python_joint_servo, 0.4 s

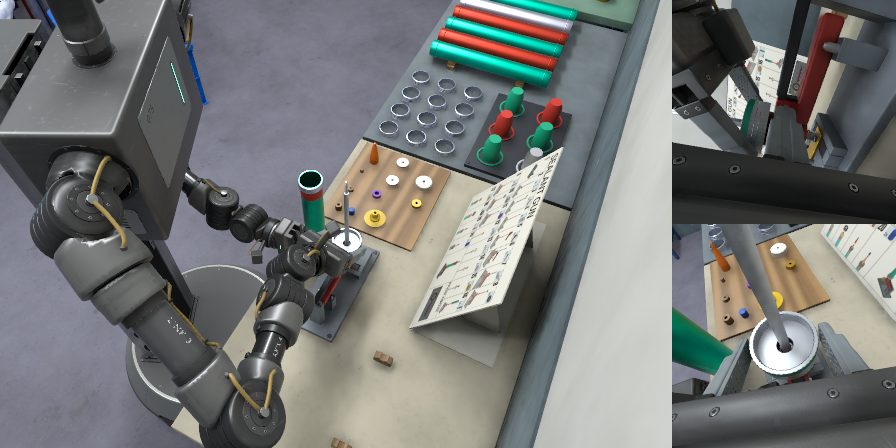R joints 49 40 -94 122 -4 -40 -120, 445 -38 113, 48 67 -56, 81 -58 1, 73. L joints -22 -7 -34 99 5 7 73, 400 -55 79, 90 -43 0, 0 0 -100, 0. Torso joints 721. Base. Camera 472 -694 1109, -4 58 -82, 100 4 -2
right.servo_j([0.863, 0.695, -1.634, 2.130, -0.067, -0.694, -2.093])
right.gripper.move(0.073)
left.servo_j([-0.378, -0.117, -0.594, 1.728, 0.088, 0.127, 1.280])
left.gripper.move(0.000)
torso.move(0.721)
base.move(0.000, 0.000, 0.000)

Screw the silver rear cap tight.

right.servo_j([1.186, 0.619, -1.751, 1.737, -0.487, 0.269, -2.289])
left.servo_j([-0.377, -0.117, -0.593, 1.729, 0.087, 0.125, 1.282])
